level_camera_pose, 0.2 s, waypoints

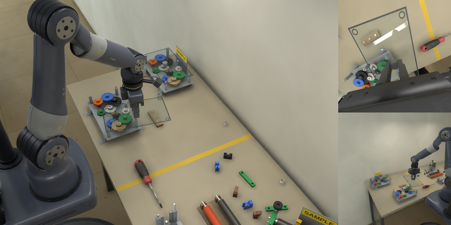R -125 945 976, 0 100 -1, 25 -1 -97, 21. Base. Camera 1907, 0 70 72, 100 1 0
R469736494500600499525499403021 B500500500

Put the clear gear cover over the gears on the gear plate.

R464736499500600499501499400000
